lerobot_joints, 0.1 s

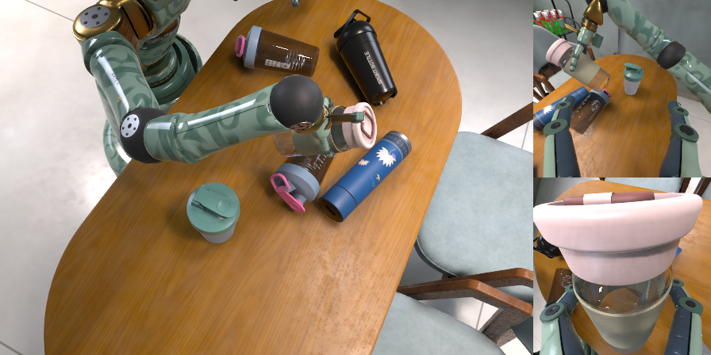R joints 119 42 -65 69 102 -95 100, 564 -179 229, 26 45 -85, 43 -84 -32, 68, tips 0 -39 97, 0 40 97. L joints 103 26 -36 126 -98 75 -60, 375 -48 310, 33 -87 -37, -93 -36 -1, 83, tips 0 50 96, 0 -49 97. Torso joints 56. Camera 597 -544 794, -14 39 -91, 90 44 4
{"right_j1.pos": 119.4, "right_j2.pos": 42.0, "right_j3.pos": -65.1, "right_j4.pos": 69.1, "right_j5.pos": 102.0, "right_j6.pos": -94.5, "right_j7.pos": 100.1, "right_grip.pos": 82, "right_thumb_x.pos": 0.0, "right_thumb_y.pos": -39.0, "right_thumb_z.pos": 96.9, "right_index_x.pos": 0.0, "right_index_y.pos": 39.9, "right_index_z.pos": 97.2, "left_j1.pos": 103.5, "left_j2.pos": 26.1, "left_j3.pos": -36.0, "left_j4.pos": 126.4, "left_j5.pos": -97.8, "left_j6.pos": 74.9, "left_j7.pos": -60.2, "left_grip.pos": 100, "left_thumb_x.pos": 0.0, "left_thumb_y.pos": 49.7, "left_thumb_z.pos": 96.4, "left_index_x.pos": 0.0, "left_index_y.pos": -49.4, "left_index_z.pos": 96.7, "t1.pos": 56.2}

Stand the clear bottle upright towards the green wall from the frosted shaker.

{"right_j1.pos": 116.1, "right_j2.pos": 47.9, "right_j3.pos": -60.8, "right_j4.pos": 68.0, "right_j5.pos": 103.2, "right_j6.pos": -91.1, "right_j7.pos": 87.7, "right_grip.pos": 64, "right_thumb_x.pos": 0.0, "right_thumb_y.pos": 0.7, "right_thumb_z.pos": 88.1, "right_index_x.pos": 0.0, "right_index_y.pos": -15.9, "right_index_z.pos": 75.4, "left_j1.pos": 103.5, "left_j2.pos": 26.1, "left_j3.pos": -36.0, "left_j4.pos": 126.4, "left_j5.pos": -97.8, "left_j6.pos": 74.9, "left_j7.pos": -60.2, "left_grip.pos": 100, "left_thumb_x.pos": 0.0, "left_thumb_y.pos": 49.7, "left_thumb_z.pos": 96.4, "left_index_x.pos": 0.0, "left_index_y.pos": -49.4, "left_index_z.pos": 96.7, "t1.pos": 56.3}
